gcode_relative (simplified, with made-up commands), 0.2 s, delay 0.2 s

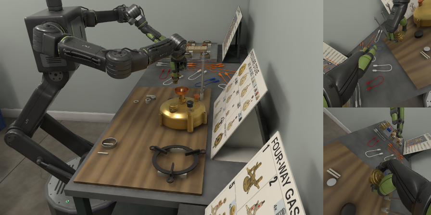R 545 -35 101, 0 0 -100, 8 100 0, 34, tips 15 21 123, 24 73 125, 6 68 125, -10 41 58, -22 41 52. L 440 140 185, -5 1 -100, -98 19 5, 29, tips 55 -104 74, 27 -143 97, 5 -153 102, -17 -145 97, -40 -123 85. Base. Camera 492 -1297 601, -2 89 -46, 100 -1 -5

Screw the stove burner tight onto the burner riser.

T1 G91 G1 X1.2 Y-29.6 Z20.7 A-0.2 B0.0 C-7.8 S18.3
T1 M100 (ring) -0.9 1.0 -1.0
T2 G91 G1 X2.3 Y-29.2 Z-9.2 A-0.9 B-1.7 C-4.0 S29.0
